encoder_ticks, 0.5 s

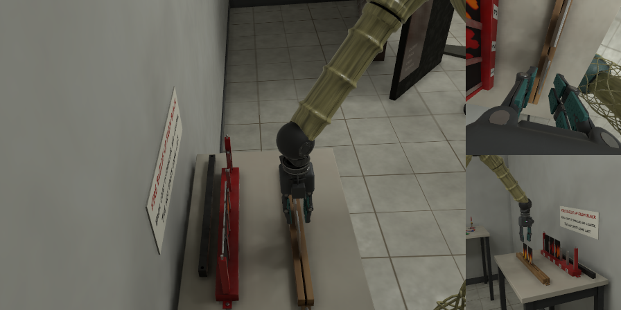R joints 141 -2 29 105 -22 -44 118, 672 42 173, -4 0 -100, -97 -24 4, 34. Torso joints 624. Base. Camera 578 829 1009, 24 -74 -63, -96 -25 -7
3656,2025,2379,3241,1797,1548,3386,34,624,0,0,2048

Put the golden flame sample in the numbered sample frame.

3652,2022,2378,3239,1800,1543,3386,34,624,0,0,2048
